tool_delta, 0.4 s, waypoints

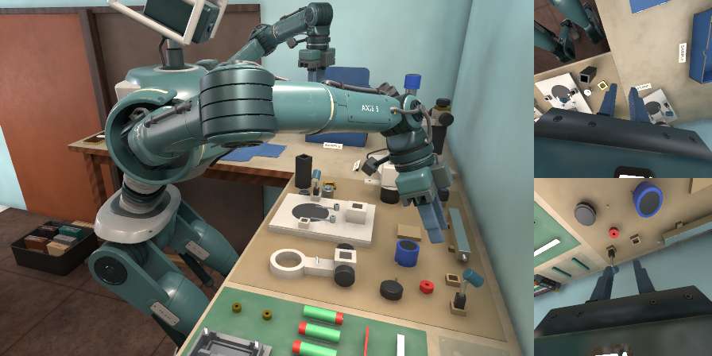R 290 345 541, 38 90 -22, 51 0 86, 36. L 142 220 1104, 0 100 0, 73 0 68, 22. Base. Camera 472, 0 41 91, 100 1 0

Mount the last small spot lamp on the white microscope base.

R465467550490500480500 L500500500 B500500500
